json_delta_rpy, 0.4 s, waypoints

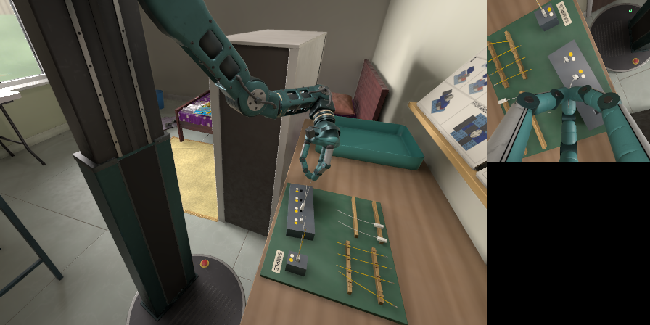R 346 295 169, 8 -43 -90, -77 55 -33, 0, tips 0 -7 152, 6 4 151, -5 3 151. Base. Camera 485 -271 572, -47 68 -55, 82 58 2

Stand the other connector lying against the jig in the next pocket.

{"arm": {"position": {"x": 0.1, "y": 1.6, "z": -7.2}, "rotation": {"roll": 0.0, "pitch": 0.1, "yaw": 0.2}, "thumb": {"thumb_x": 0.0, "thumb_y": 5.4, "thumb_z": -2.9}, "index": {"index_x": -8.0, "index_y": -6.0, "index_z": -5.0}, "middle": {"middle_x": 7.4, "middle_y": -5.4, "middle_z": -3.9}}, "base": {"forward": 0.2, "left": 0.0, "turn_left": 0.0}}
